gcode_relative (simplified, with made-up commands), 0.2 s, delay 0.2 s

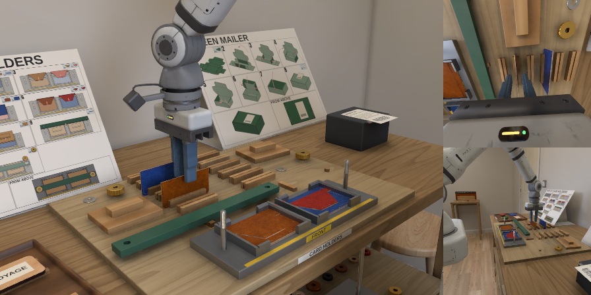R 610 110 890, 0 0 -100, 98 -21 0, 22. Base. Camera 101 644 1191, 59 -74 -33, -79 -62 -2

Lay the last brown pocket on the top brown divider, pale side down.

G91 G1 X0.0 Y0.0 Z0.0 A0.0 B0.0 C0.0 S0.0
